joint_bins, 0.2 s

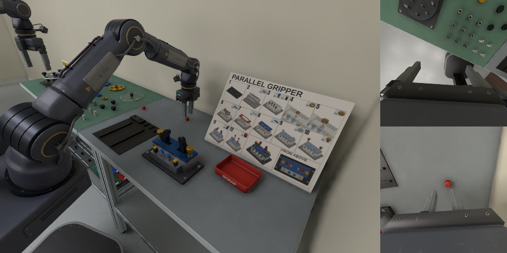R joints 2 55 -29 57 5 66 -87, 602 -379 53, -1 0 -100, 92 -40 -1, 31. L joints -1 12 -3 94 -20 74 3, 435 297 230, 0 0 -100, 0 -100 0, 110. Torso joints 526. Base. Camera -172 -666 494, 80 28 -53, 35 -94 4

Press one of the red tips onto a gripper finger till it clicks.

129 134 129 118 128 131 130 72 128 128 128 128 128 128 128 255 128 128 128 128
